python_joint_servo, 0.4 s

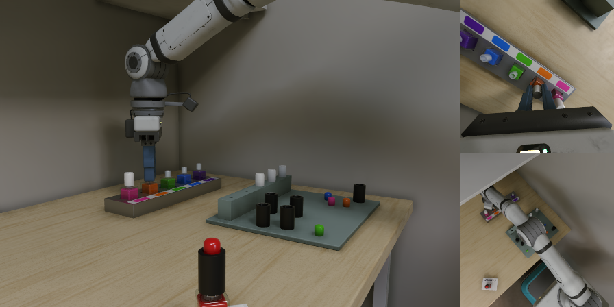R joints 2 68 50 0 62 140, 788 -26 64, 0 0 -100, -61 79 0, 18. Torso joints 520. Camera 239 583 225, 50 -85 -14, -86 -51 1
arm.servo_j([0.036, 1.182, 0.875, 0.003, 1.088, 2.449])
arm.gripper.move(0.018)
torso.move(0.520)

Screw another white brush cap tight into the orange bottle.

arm.servo_j([0.036, 1.181, 0.876, 0.002, 1.087, 2.449])
arm.gripper.move(0.033)
